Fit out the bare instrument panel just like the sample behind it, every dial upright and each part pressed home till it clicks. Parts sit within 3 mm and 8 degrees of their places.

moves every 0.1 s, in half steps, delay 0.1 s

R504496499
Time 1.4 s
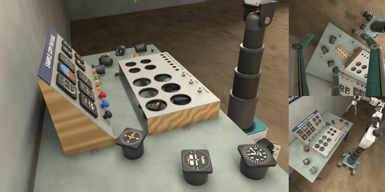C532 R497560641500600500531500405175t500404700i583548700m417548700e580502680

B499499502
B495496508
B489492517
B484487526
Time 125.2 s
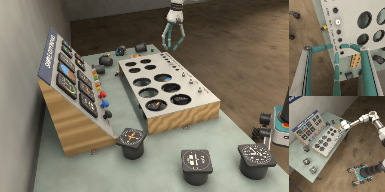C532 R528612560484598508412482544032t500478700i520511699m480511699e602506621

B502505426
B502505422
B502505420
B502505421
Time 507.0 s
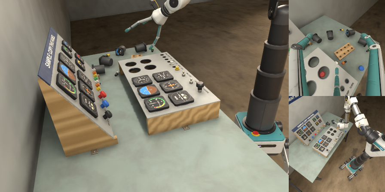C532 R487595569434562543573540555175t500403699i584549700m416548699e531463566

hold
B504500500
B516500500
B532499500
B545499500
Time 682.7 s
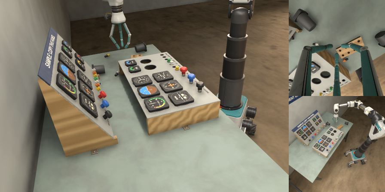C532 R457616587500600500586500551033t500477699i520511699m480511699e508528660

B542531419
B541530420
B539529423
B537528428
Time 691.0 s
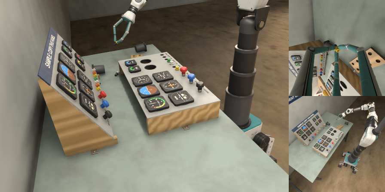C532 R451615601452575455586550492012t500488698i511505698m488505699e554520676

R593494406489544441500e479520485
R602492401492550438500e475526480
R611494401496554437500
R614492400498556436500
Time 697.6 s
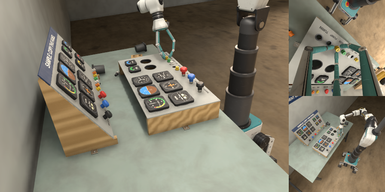C532 R521622548514595470542467415024t500482698i517509700m483508700e535543652

R508472483546500522500t500499501i500501500m500501500
R508474485544500521500
R505478490534500517500t500503501i495498500m505499500
Rm505498500
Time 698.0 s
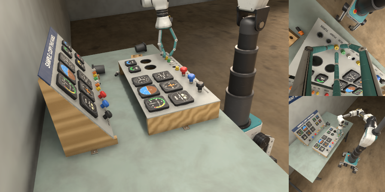C532 R522619547503600494545493411025t500481699i517509700m483509700e527545638

Rt500505500i495497500m505498500
R502496499t500505500i495497500m504497500
Rt500505500i495497500m504497500
Rt500505500i495497500m504497500
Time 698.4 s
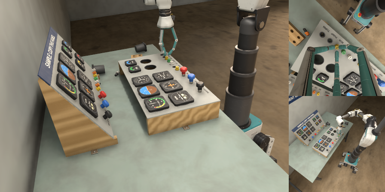C532 R521618547500600500545500411010t500488700i510505700m490506700e526546636

Rt500505500i495497500m505498500
Rt500505500i495497500m505498500
Rt500505500m505498500
Rt500504499i494497498m505497498
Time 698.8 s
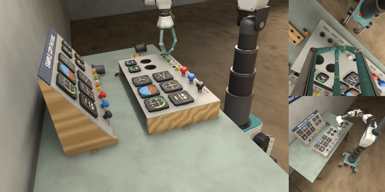C532 R521618547500600500545500411000t500494700i505503701m494503700e526546636

R504506499t500506498i491495497m507496497
R504518499
R504530499m507496497
R502536499i492495496
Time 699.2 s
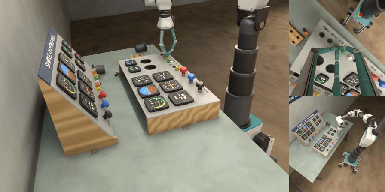C532 R521620547500600499545499411000t500494700i504502700m495503700e526546636

R502538499t500509496i488494495m511494495
Rt500516494i479489491m520489491
R500528500502500499500t500522491i472484486m527485486
R500510500
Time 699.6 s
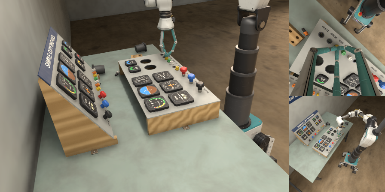C532 R521620547500600499545500411000t500495698i504502698m496502698e526547636

R500502500m526485487
R502500501
R502500501
hold
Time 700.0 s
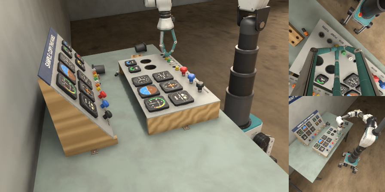C532 R521620547500600500545500411000t500496698i504502699m496503699e526547636

hold
R502480499t500515493i478487489m520488489
R502462499t500491500i502501498m497501498
R504460499t500467502i529517501m471516501
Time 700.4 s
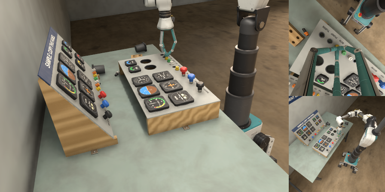C532 R521618547500600500545500411000t500494698i504502699m495502698e526546636

Rt500463502i538523501m462522501
Rt500469500
Rm487508500
hold
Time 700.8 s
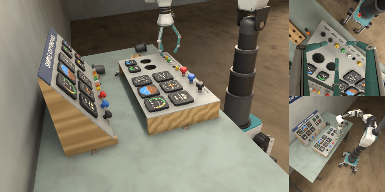C532 R521615547500600500545500411083t500452699i541524700m458524699e525545636

Rt500499500
B500499497
B502498487
B505496472
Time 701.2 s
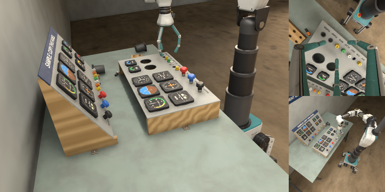C532 R521615549500600500543500410085t500451699i542524700m458524700e526545637

B507494457
R501498502 B508492445
B509491436
B511490430
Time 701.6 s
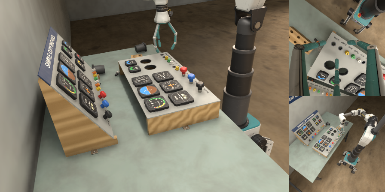C532 R517615568500600500529500404085t500451699i542524700m458524700e536545655

B512489426
B511489426
B510490429
B509491436
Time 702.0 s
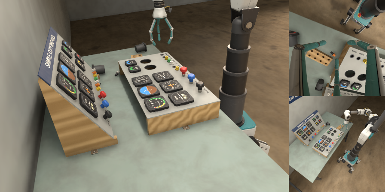C532 R517615595500600500508500400085t500451699i542524700m458524700e554545676

B509492445
B507494457
B505496470
B502498485
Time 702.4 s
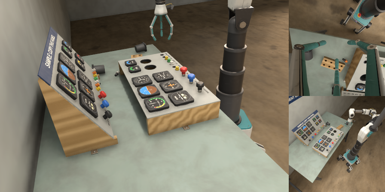C532 R519615612500600500494500400085t500451699i542524700m458524700e567545686

hold
hold
hold
hold
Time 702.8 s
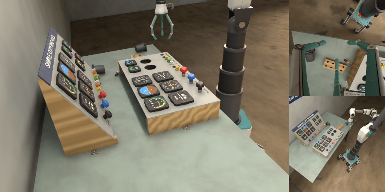C532 R520615612500600500494500400085t500451699i542524700m458524700e567545686

hold
R497500509500482506500
R492502521498464515500
R485506534499444523500
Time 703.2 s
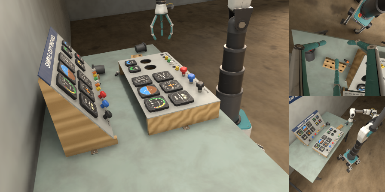C532 R519615613497600500501500400085t500451699i542524700m458524700e569544688

R483508541498434530500
R480510545499426532500
R478510546499426534500
R481508543503430530500
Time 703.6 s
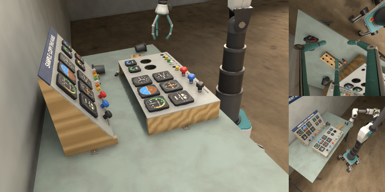C532 R514617620482598494539502408085t500451699i542525700m458524700e580539696

R484508538504438528500
R485506534505446526500
R484506532505450526500
R483506534508446529500
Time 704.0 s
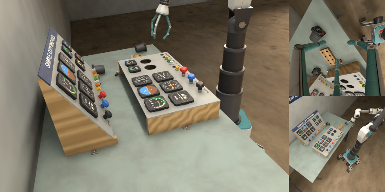C532 R510619626470595489566512426085t500451699i542525700m458524700e590535700

R482508537512442534500
R482510539515440535500
R484508536516444535500
R485508534515450531500
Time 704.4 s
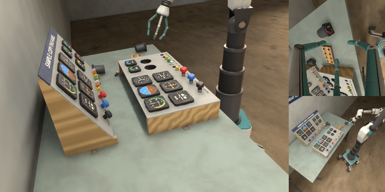C532 R506620632457589483582530451085t500451699i542525700m458524700e598531704

R486506529517456528500
R483508534520452532500
R482510537523448537500
R479512542527444542500
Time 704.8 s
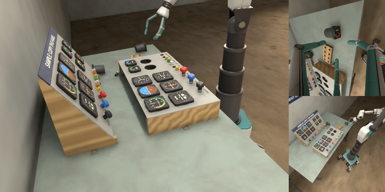C532 R503621637447582479585549479085t500451699i542525700m458524700e604527705

R479512542529444543500
R480512539529450542500
R480510533526456538500
R480516523522464531500
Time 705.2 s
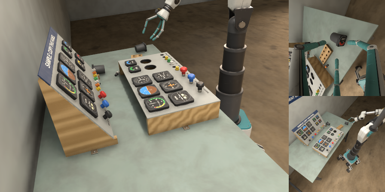C532 R498623644436572474573568511085t500451699i542525700m458524700e608525706

R475520516517472524500
R479518506511482516500
R486510502507490510500
R495504497
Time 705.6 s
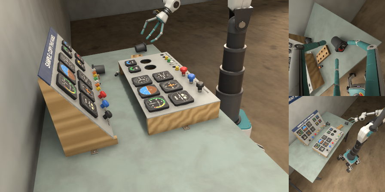C532 R494626646432567471563574525085t500451699i542525700m458524700e607527706

hold
hold
hold
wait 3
R503498491
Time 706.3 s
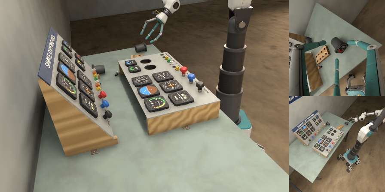C532 R494626646432567471561574526085t500451699i542525700m458524700e607527706

R505498488
hold
hold
hold
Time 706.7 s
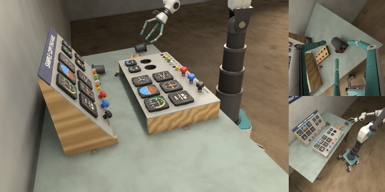C532 R494626646432567471561574526085t500451699i542525700m458524700e607528706

hold
R490518486e480512495
R475538478
R462552476
R462554476t500503500i498498500m502499500
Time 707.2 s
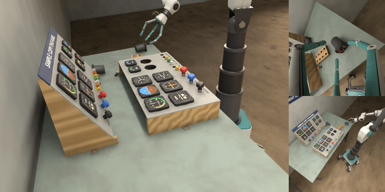C532 R491629644432567471561574526085t500451699i542525700m458524700e602531704

R472538483t500508500i493496500m507496500
R486522487t500512500i490494500m510494500
Rt500512500i489494500m511494500
Rt500501500i498499500m502499500
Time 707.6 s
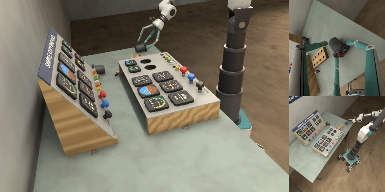C532 R486636642432567471562574526066t500462699i535520700m465520700e598536702

Rt500504499i491496498m509496498
Rt500512497i480490495m520490495
Rt500522494i469483490m531484490
R501496496501500498500t500517495i468485491m532485491
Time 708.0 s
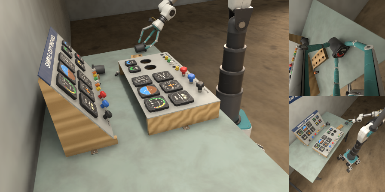C532 R486636642432567471562574526053t500473697i533514699m467514699e598536702

R493488492506500486500t500508497i469489491m531489491
R481480487514500469500t500500501i476494495m523494495
R469472480519500453500t500499501i477495495
R462468476524498441500t500501500i476494494m524494494
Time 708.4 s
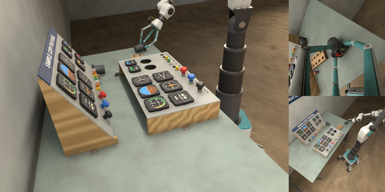C532 R485635642438574474568567529048t500478696i533511698m467512698e593535701

R457470473528498433500i476495495
R452472472530498431500
R448478472529500429500i475494494m525494494
R447484470530500431500t500503500e327500386
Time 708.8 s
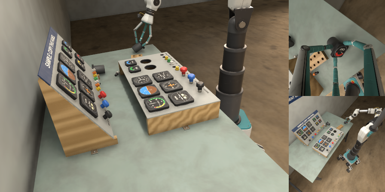C532 R479632639468594486586535537049t500478695i533512698m467512698e571536692

R450492471529500435500
R454496472525500443500
R454500472519500457500m526494494
R452504472512500471500
